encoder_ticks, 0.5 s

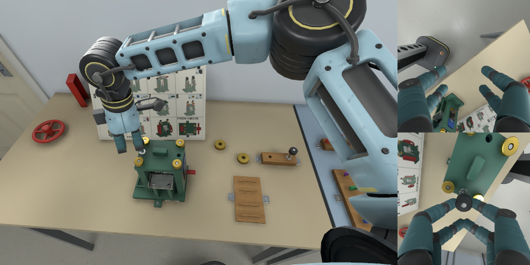R joints 111 4 -111 82 -64 70 66, 449 67 1080, -1 9 -100, -100 -8 1, 17, tips 19 -16 130, 19 17 130, -19 5 126, -19 -5 126. L joints 120 99 -104 125 -84 105 58, 335 399 1128, -1 -1 -100, 87 50 -1, 56, tips 19 36 131, 19 -36 131, -19 -36 131, -19 36 131. Torso joints 792. Base. Camera 127 -18 1486, 60 -17 -78, -28 -96 0
3307,2093,789,2986,1322,2846,2802,17,19,-16,130,19,17,130,-19,5,126,-19,-5,126,3416,3170,861,3476,1092,3246,2708,56,19,36,131,19,-36,131,-19,-36,131,-19,36,131,792,0,0,2048

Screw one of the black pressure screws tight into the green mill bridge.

3417,2040,662,2992,1404,2769,3642,2,19,17,110,19,-30,90,-19,-28,97,-19,29,97,3416,3173,862,3478,1091,3247,2708,56,19,36,131,19,-36,131,-19,-36,131,-19,37,131,792,0,0,2048
